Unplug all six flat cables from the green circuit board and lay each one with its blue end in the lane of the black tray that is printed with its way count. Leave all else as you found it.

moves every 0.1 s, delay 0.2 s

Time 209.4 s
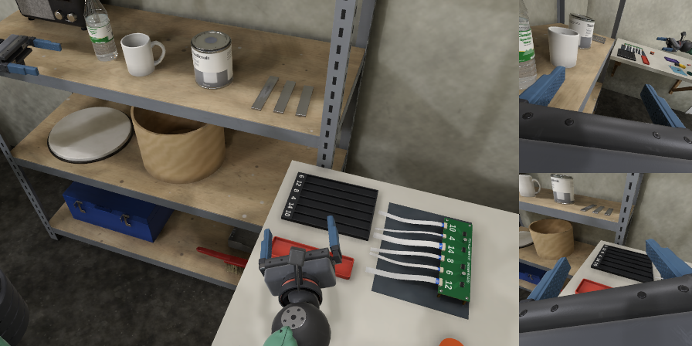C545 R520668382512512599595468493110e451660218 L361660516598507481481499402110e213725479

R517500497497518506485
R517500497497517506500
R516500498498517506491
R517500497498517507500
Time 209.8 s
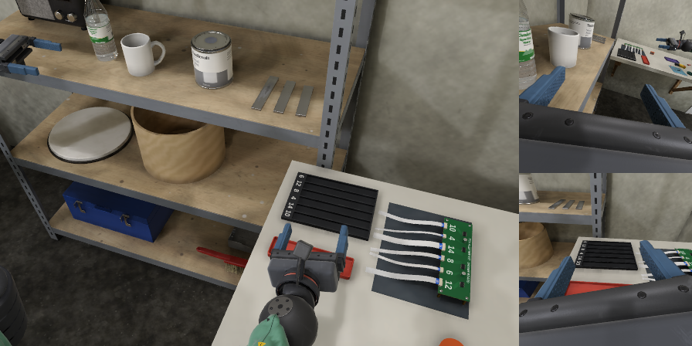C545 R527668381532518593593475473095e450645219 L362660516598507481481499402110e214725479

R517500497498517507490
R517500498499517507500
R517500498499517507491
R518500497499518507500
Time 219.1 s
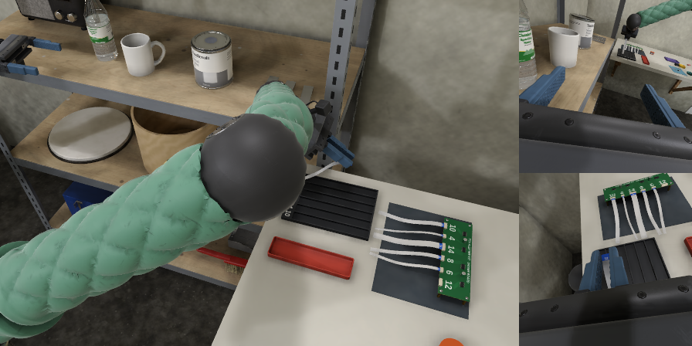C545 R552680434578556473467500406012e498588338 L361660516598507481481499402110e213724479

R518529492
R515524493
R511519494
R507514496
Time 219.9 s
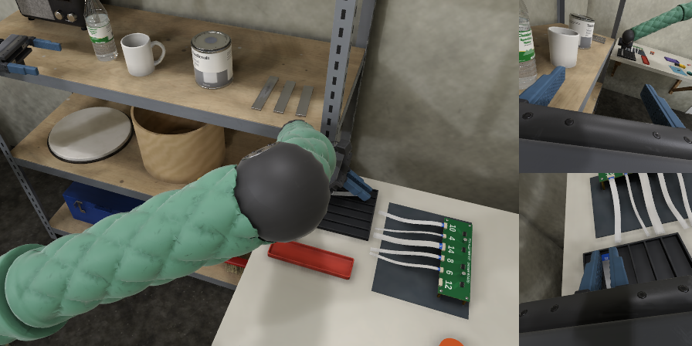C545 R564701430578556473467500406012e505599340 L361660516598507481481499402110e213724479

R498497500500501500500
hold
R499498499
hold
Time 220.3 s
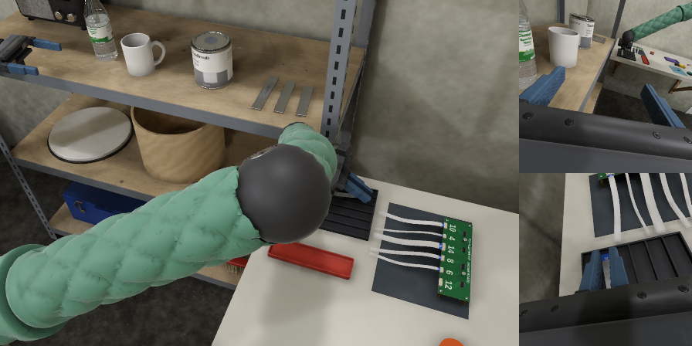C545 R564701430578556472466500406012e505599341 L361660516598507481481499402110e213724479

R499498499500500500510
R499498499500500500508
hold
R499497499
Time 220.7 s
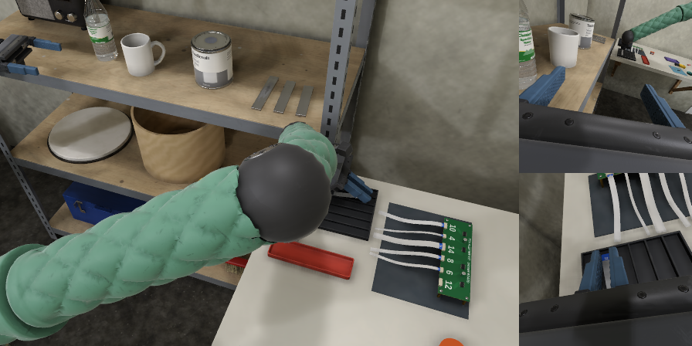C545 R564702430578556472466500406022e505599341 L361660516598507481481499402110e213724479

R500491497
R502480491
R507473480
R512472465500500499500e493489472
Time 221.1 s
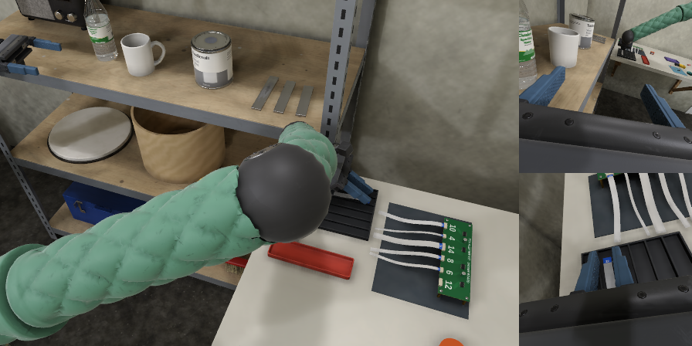C545 R565700429578556472466500406020e504598338 L361660516598507481481499402110e213724479

R516478455500500498497e492490467
R518486450e492493467
R520495448499500499500
R521498448
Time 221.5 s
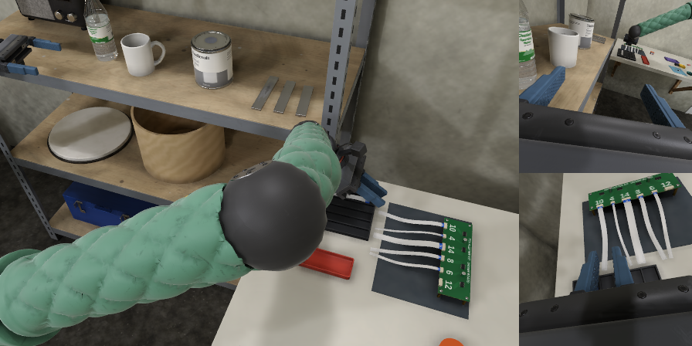C545 R570690413579556473467501406020e500593321 L361660516598507481481499402110e213725479

R522500448499501498500
R523503451
R522505460499500499500
R518507471
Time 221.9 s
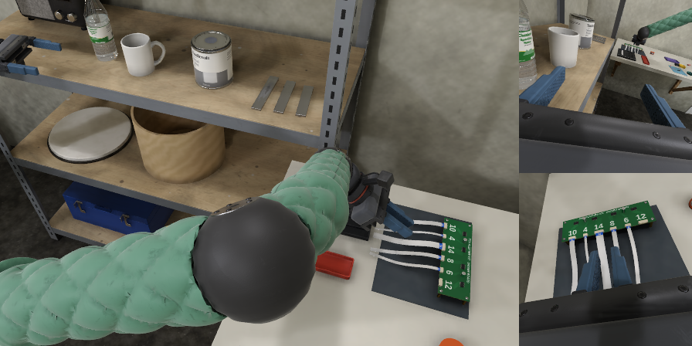C545 R581691391579554472466500406017e495590308 L361660516598507481481499402110e213725479

R512505483
hold
R499498498
hold
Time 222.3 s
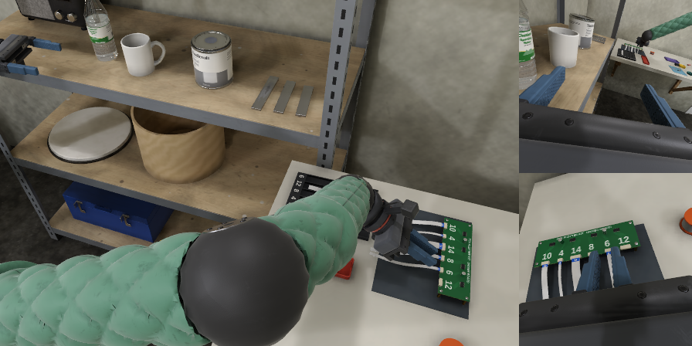C545 R588694380580553472467500406017e495590305 L361660516598507481481499402110e213725479

hold
R499498499
R500499499
R504504498
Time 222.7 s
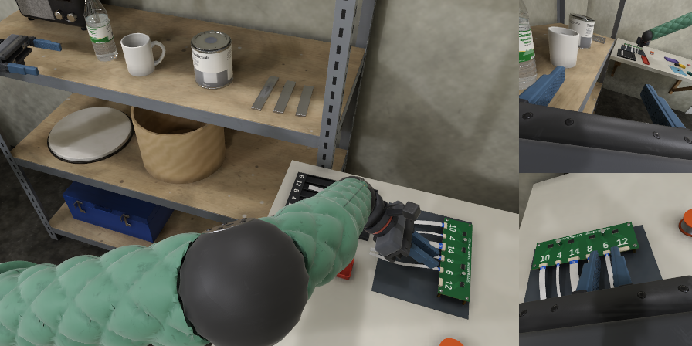C545 R588694380580553471466500406017e495590305 L361660516598507481481499402110e213725479

R507508497
R507509497
R505507497
R503504498
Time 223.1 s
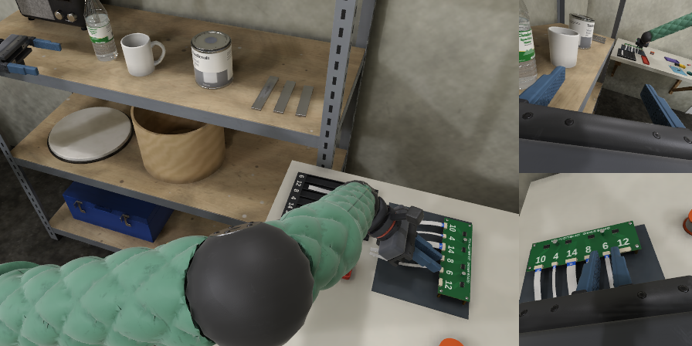C545 R591697379579554471466500406017e496593306 L361660516598507481481499402110e213725479

R501502498
hold
R499499499
R499498500500500500483
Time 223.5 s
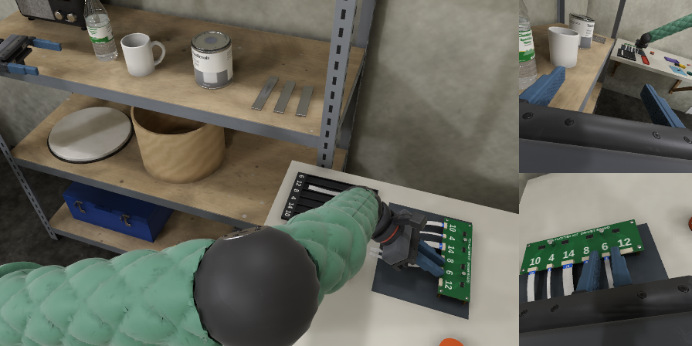C545 R592699379580553471466500406017e497594306 L361660516598507481481499402110e213725479

hold
hold
hold
hold
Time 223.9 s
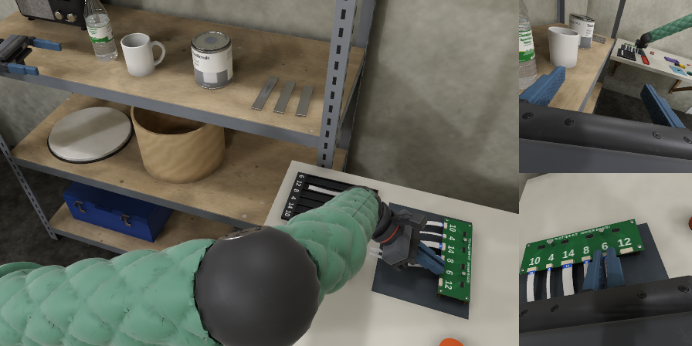C545 R592699379580553471466500406006e497594306 L361660516598507481481499402110e213725479

R499498499
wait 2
R497498500
R495498501
R493498501
R491498502
R492498502
R491496502
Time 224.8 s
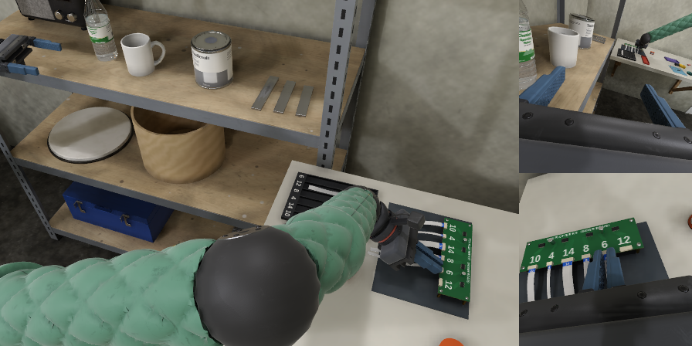C545 R590699379580553471466500406006e497593306 L361660516598507481481499402110e213725479

R489487503
R486475504
R484461505
R482452506
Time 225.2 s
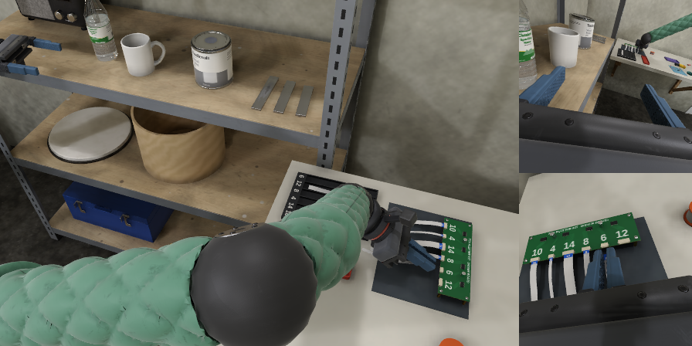C545 R586697381580553471466500406006e495590305 L362660516598507481481499402110e213725479

R480451512e484477504
R478455521
R476468532500498500500
R475480541500496500500
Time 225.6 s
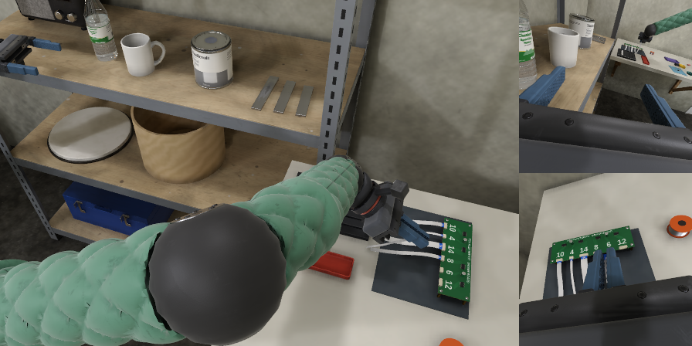C545 R578678386580553472466500406006e487580305 L361660516598507481481499402110e213725479

R476490547500495501500
R477496548501495501500
R477499548501494501500e511504533
R476500549501494501500
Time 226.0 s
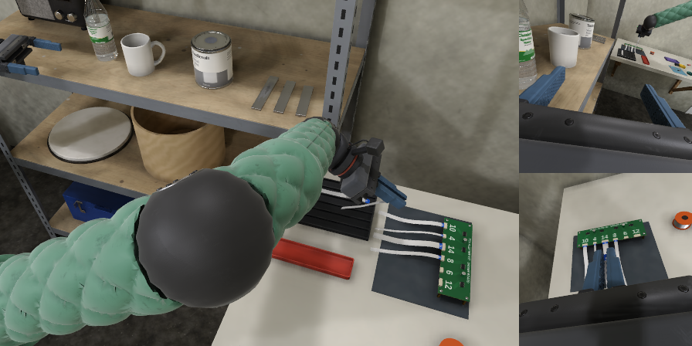C545 R568671404581554476472499404006e488579313 L361660516598507481481499402110e213725479

R476499549501494500500
R477500547500494500500
R480503542500495501500
R483506534501496501500
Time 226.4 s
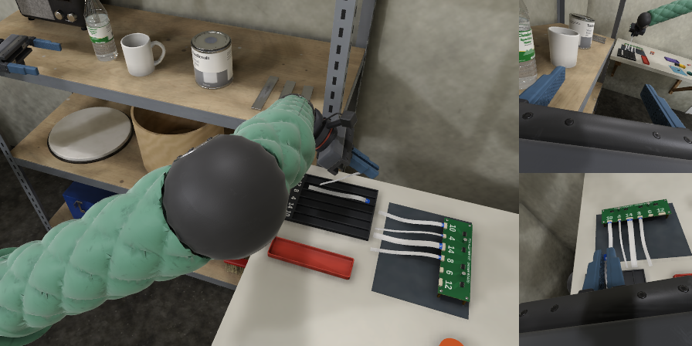C545 R560671422582555482479500402006e491579323 L361660516598507481481499402110e213724479

R488508524
R491507516
R495503507500499500500
hold
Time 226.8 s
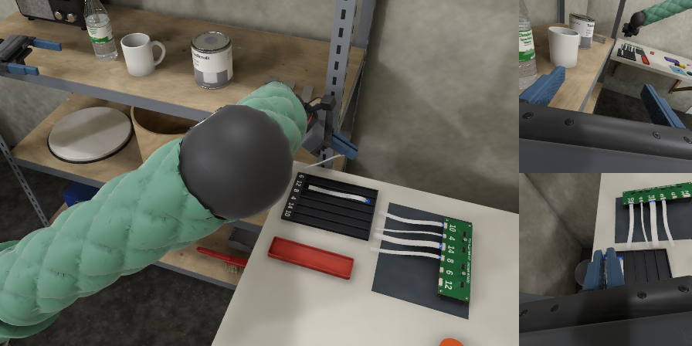C545 R552675439582556487484500401006e493581337 L361660516598507481481499402110e213724479

hold
hold
hold
R504510498
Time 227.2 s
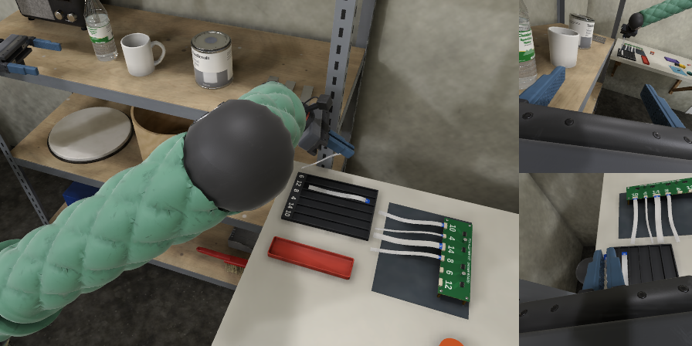C545 R552675440582556488485500401006e493581337 L361660516598507481481499402110e213724479

R510522496500499500500
R517531494
R520532493e513519513
R520531492e512519514
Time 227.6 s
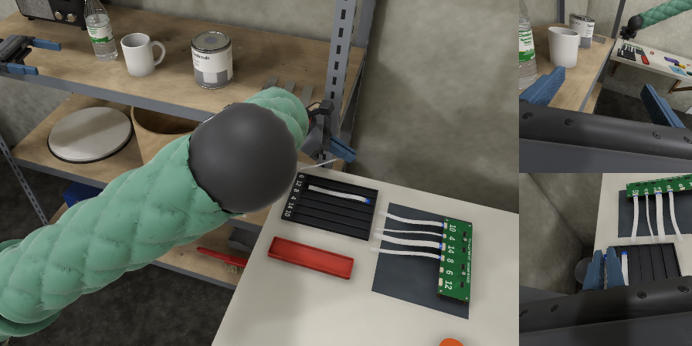C545 R555682439582556488486500401006e496585338 L361660516598507481481499402110e213724479

R517527494
R513521495
R510518496
R506513497
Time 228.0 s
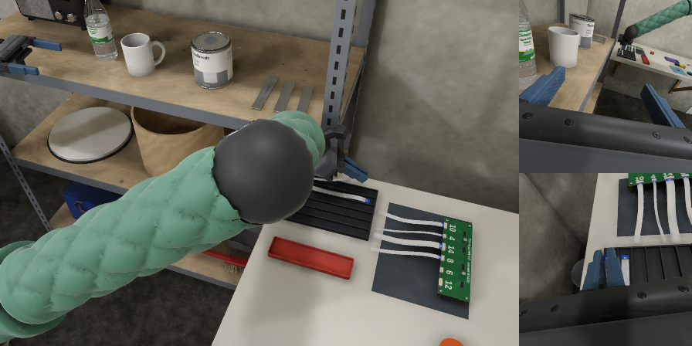C545 R563694437582556488486500401006e499591340 L361660516598507481481499402110e213725479

R504509498
R501503498
hold
hold
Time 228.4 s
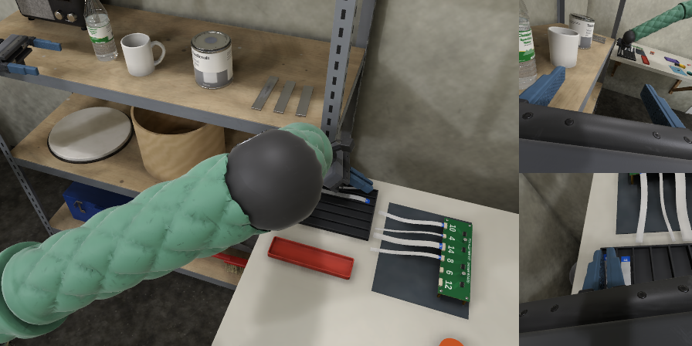C545 R566702436582556488486500401006e502595342 L361660516598507481481499402110e213725479

hold
R499498499500500500511
hold
hold
hold
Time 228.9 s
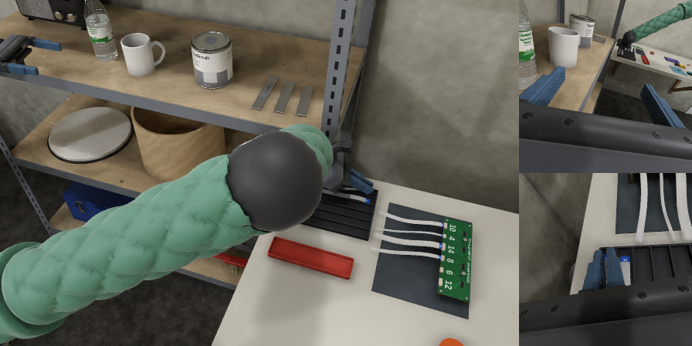C545 R566702436582556488486500401006e502595341 L361660516598507481481499402110e213725479

R499496499
R501486494
R505475487500501499500
R510470474500503499500
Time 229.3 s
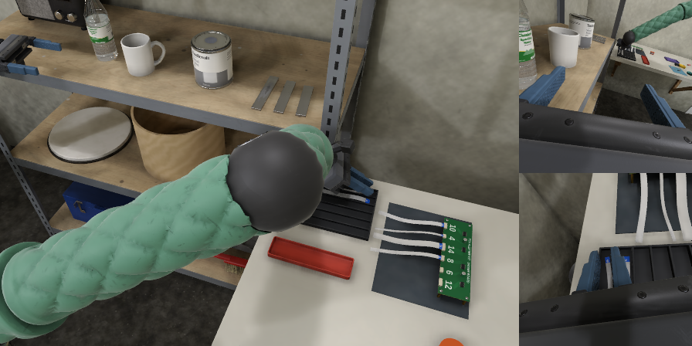C545 R566701436582556488486500401017e502594340 L361660516598507481481499402110e213725479

R514473461500505499500
R518482451500507499500
R520491448500507499500e495495479
R520497449499507499500
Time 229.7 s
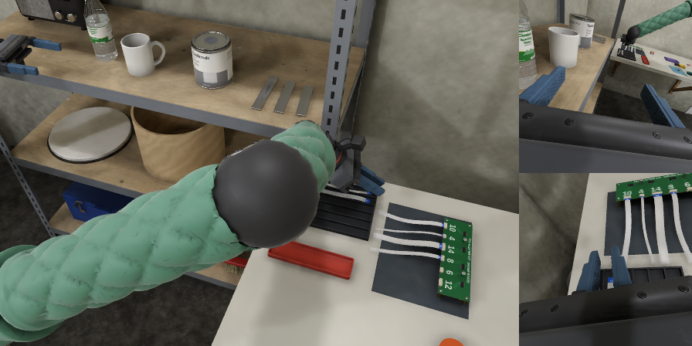C545 R571692426582555485482500402017e499590331 L361660516598507481481499402110e213725479

R521499448499507498500
R522502450500507498500
R523504454500507499500
R521506465
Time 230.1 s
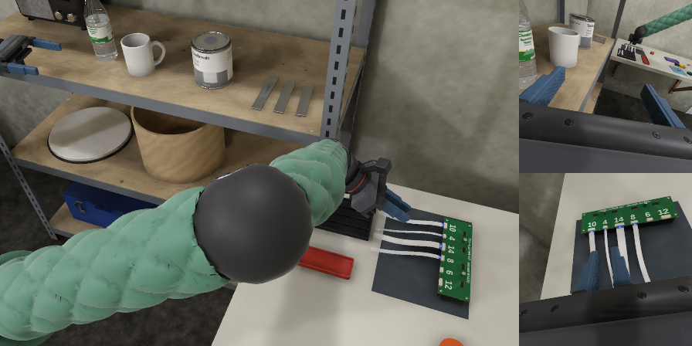C545 R580690404581554477472500404017e496588319 L361660516598507481481499402110e213725479

R517506477
R508503489
hold
hold
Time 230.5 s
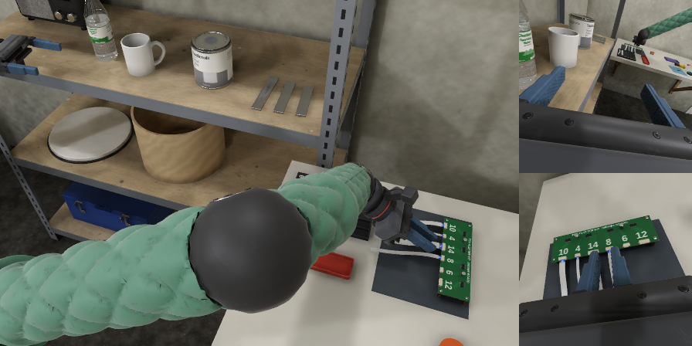C545 R590693388580553472466500406017e496589314 L361660516598507481481499402110e213725479

hold
R499498499
R502501498
R506506497
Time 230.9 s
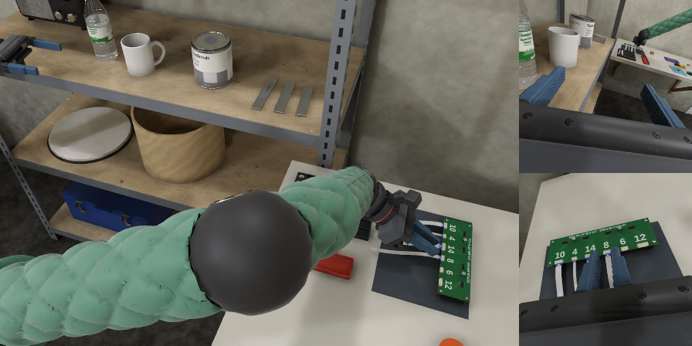C545 R590694387580553472466500406017e496589313 L361660516598507481481499402110e213725479

R507509496
R506509496
R504506497
R502503498
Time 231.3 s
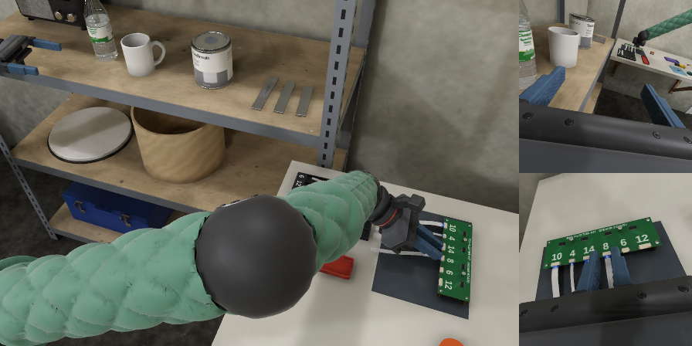C545 R593697386580553472466500406017e498592313 L361660516598507481481499402110e213725479

R500501499
hold
hold
R499498499500500500489
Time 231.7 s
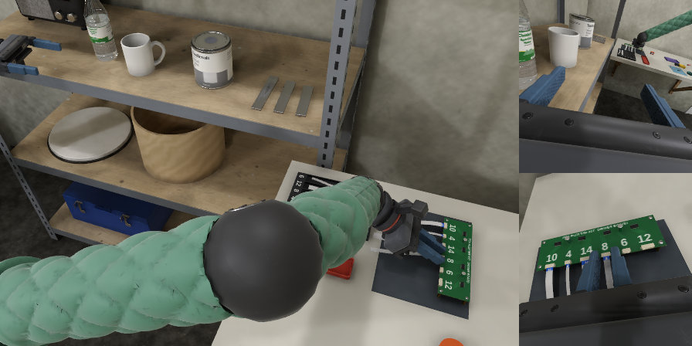C545 R594699386580553472466500406017e499593314 L361660516598507481481499402110e213725479

hold
hold
hold
hold
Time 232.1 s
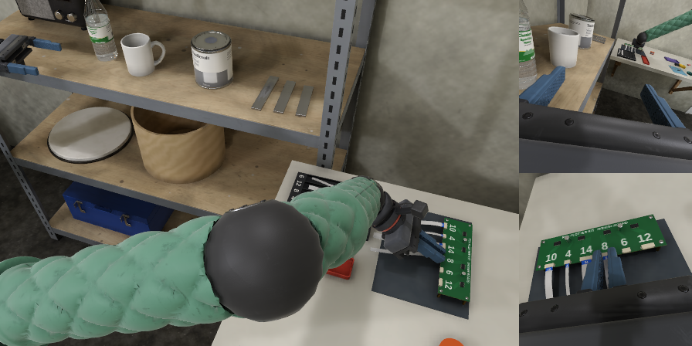C545 R594699386580553472466500406008e499593314 L361660516598507481481499402110e213725479

R499498499500500500497
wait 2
R497498500
R495498501
R493498502
R491498502
R491498502
R491496502
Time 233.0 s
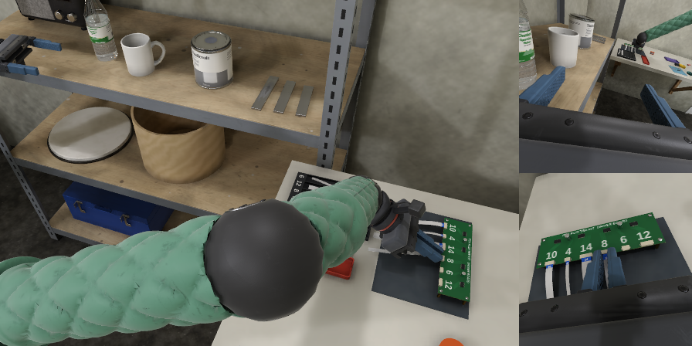C545 R592699387580553472466500406008e499593314 L361660516598507481481499402110e213725479

R489487503
R486475504
R483460505
R482452506e483476502
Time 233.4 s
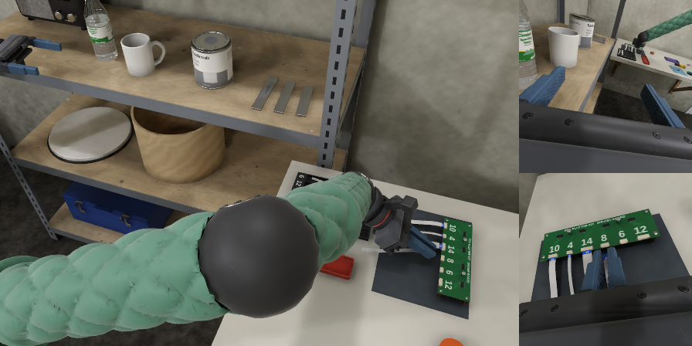C545 R588695388580553472466500406008e496589313 L362660516598507481481499402110e213725479

R479450511500501500500
R474457518500502500500
R469468527500503501500
R466480534500504501500
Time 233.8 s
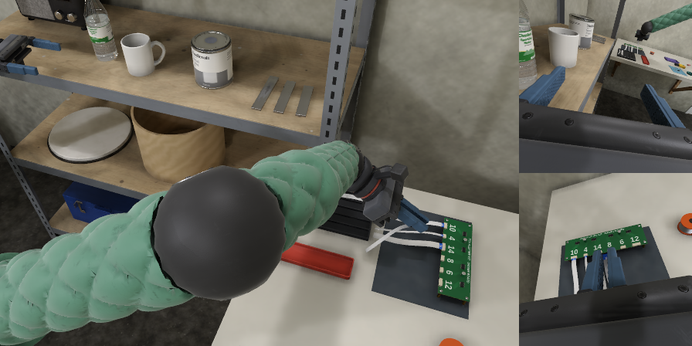C545 R579676394579553471465500406008e488578313 L361660516598507481481499402110e213725479

R465490538501505501500
R464497539501506501500
R463500541501506502500e517515534
R465501539501505502500e518518533
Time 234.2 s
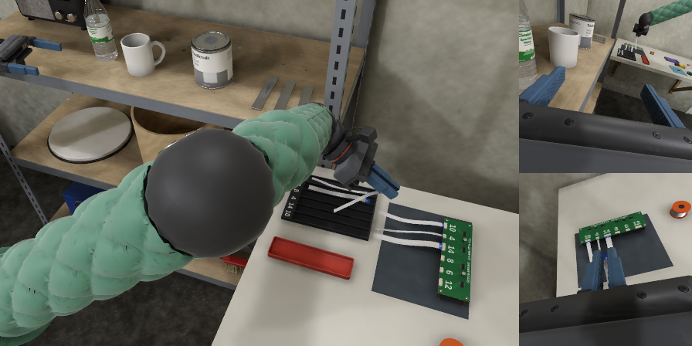C545 R564671409576555466459500409008e488576324 L362660516598507481481499402110e213725479

R470504533501504501500e511511537
R474506529500504501500
R481507521
R487507514
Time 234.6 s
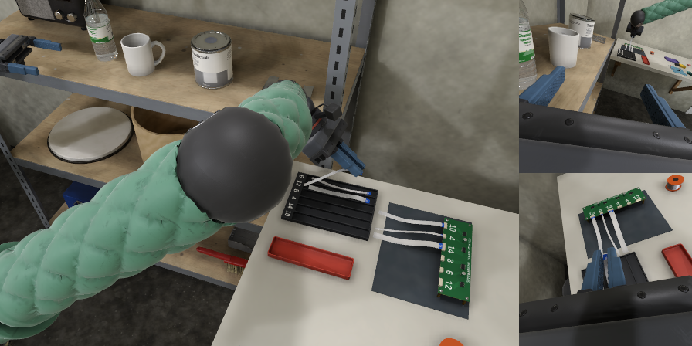C545 R551673425572557461452500412008e492580336 L361660516598507481481499402110e213724479

R493504505501500500500
hold
hold
hold
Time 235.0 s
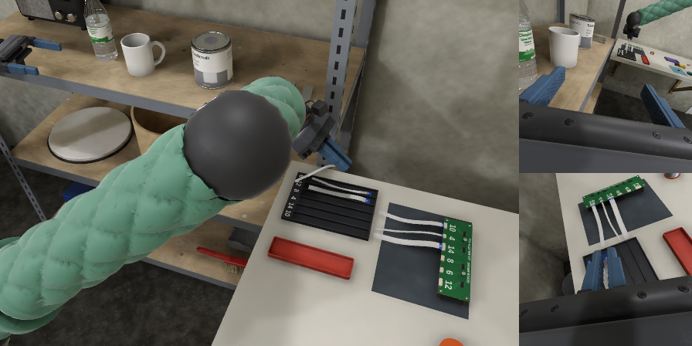C545 R548676429572557460452500412008e492581341 L361660516598507481481499402110e213724479

R499498500
hold
hold
hold
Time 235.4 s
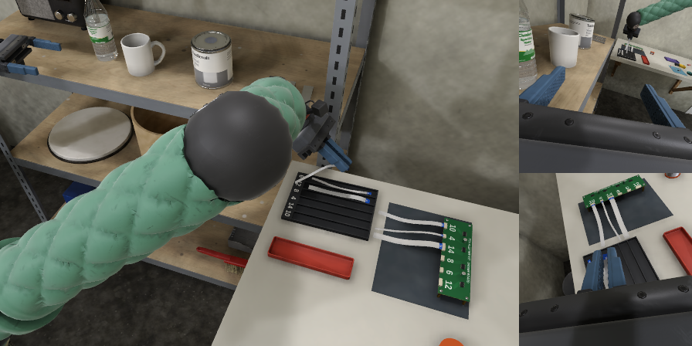C545 R548676429572557461452500412008e493581341 L361660516598507481481499402110e213724479

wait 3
R504509497
R510521495
R516530493
R519532492
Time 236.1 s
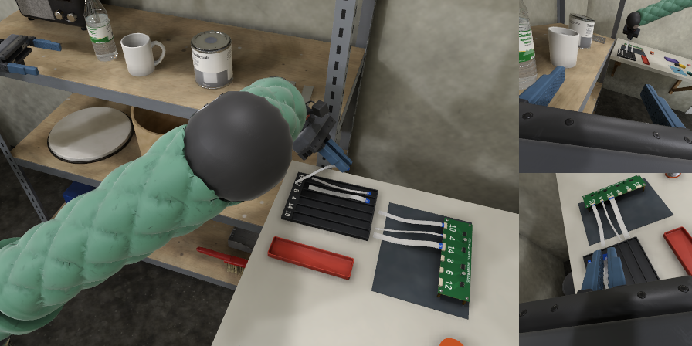C545 R549679428572557460452500412008e494583341 L361660516598507481481499402110e213724479

R518530491
R516526492
R512521493
R509518495
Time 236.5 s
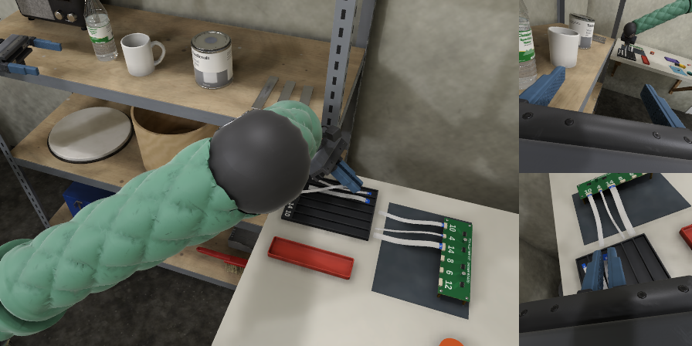C545 R558693425572557460452500412008e500591343 L362660516598507481481499402110e213724479

R506514496
R504508498
R501503499
R499499499
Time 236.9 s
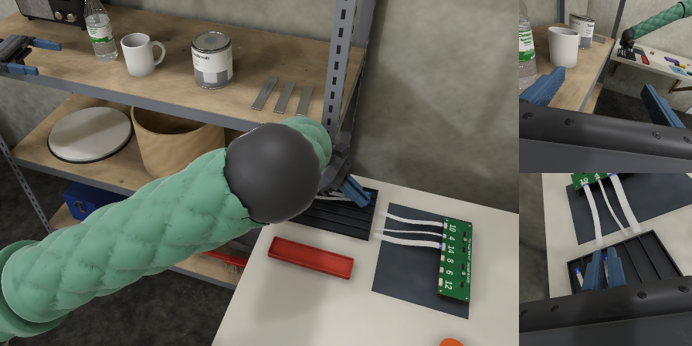C545 R562701423572557460452500412008e502595344 L361660516598507481481499402110e213724479

hold
hold
R499498499500500500517
hold
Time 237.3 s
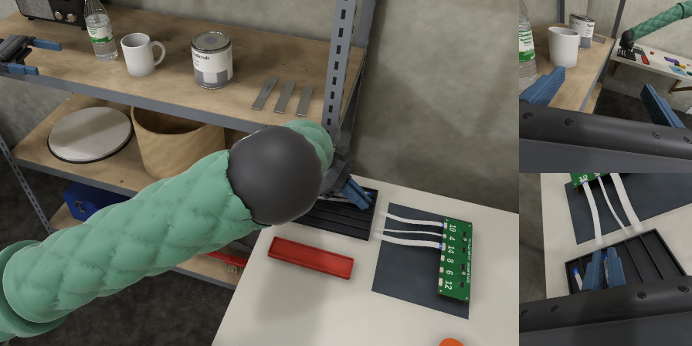C545 R562702423572557461452500412008e502595344 L361660516598507481481499402110e213724479

hold
hold
R499495499
R503486496e497495503
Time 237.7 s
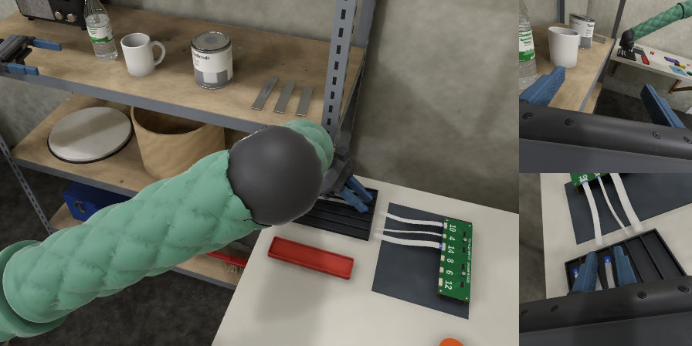C545 R562702423572557460452500412025e502595344 L361660516598507481481499402110e213724479

R508475490500499499500
R518470479500497498500
R527473469499495498500
R534483462499494498500
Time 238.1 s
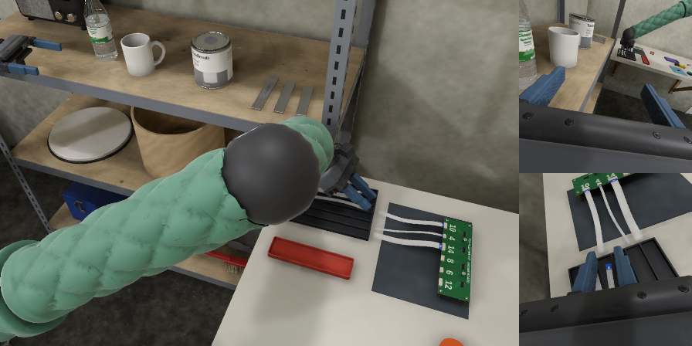C545 R564697421572557461452500412025e501592341 L361660516598507481481499402110e213724479

R537493460499493498500e498501472 L500499500
R538501462499493498500e500504478
R538504465499494498500e502506482
R530506474499496498500 L498499499
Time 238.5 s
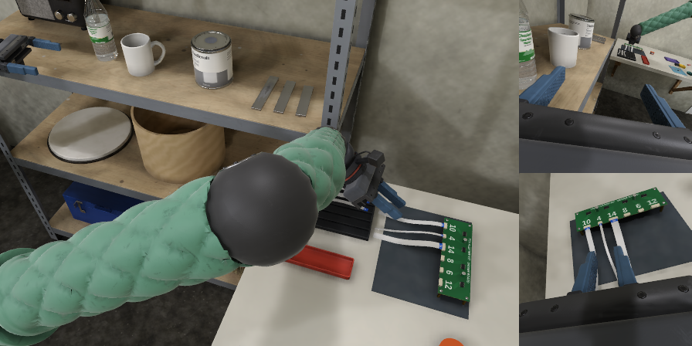C545 R580690405578554468462500408025e498590322 L361660516598507481481499402110e213725479

R521507481 L498499499
R510503490
R502499497
hold
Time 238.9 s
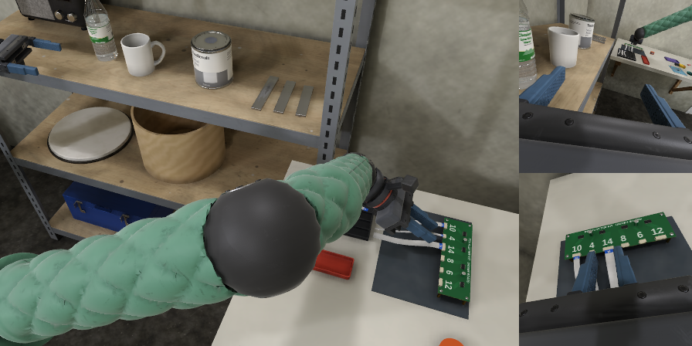C545 R592694395580553471466500406025e499592318 L361660516598507481481499402110e213725479

hold
hold
R499498500
R499498501
hold
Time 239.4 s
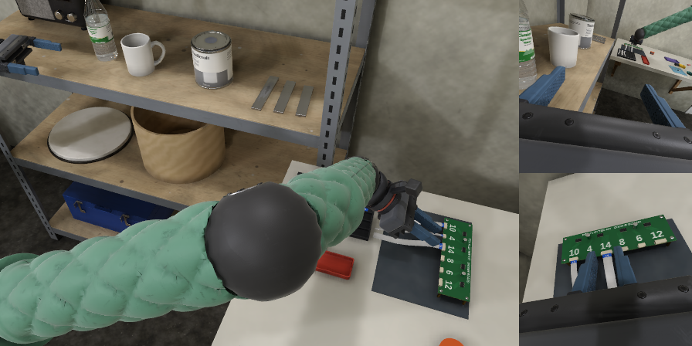C545 R593694394580552471466500406025e499592318 L361660516598507481481499402110e213725479

R498497500
hold
hold
R504504497
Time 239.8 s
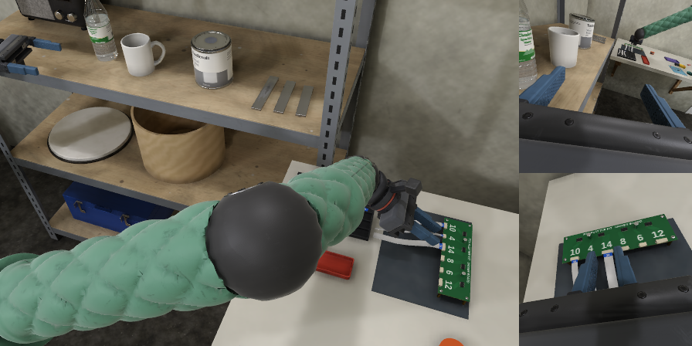C545 R593693395580552471466500406025e499592318 L361660516598507481481499402110e213725479

R508509496
R508511496
R505508497
R503504497
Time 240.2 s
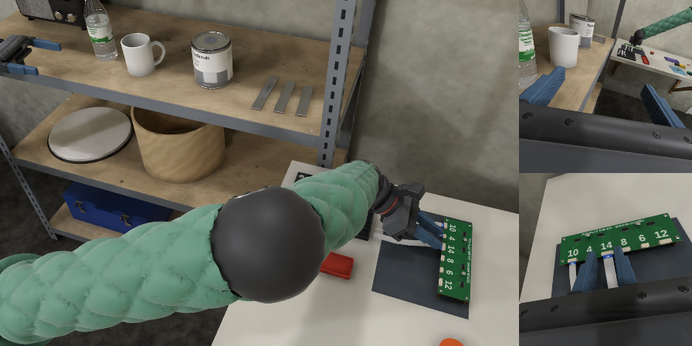C545 R595697394580552471466500406025e500594319 L361660516598507481481499402110e213725479

R501501498
hold
hold
R499498499500500500484
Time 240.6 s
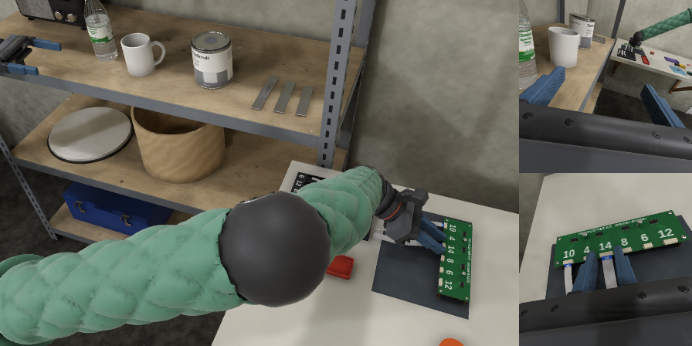C545 R597699393580552471466500406025e502596319 L361660516598507481481499402110e213725478

hold
hold
hold
hold
R499497500501500500495
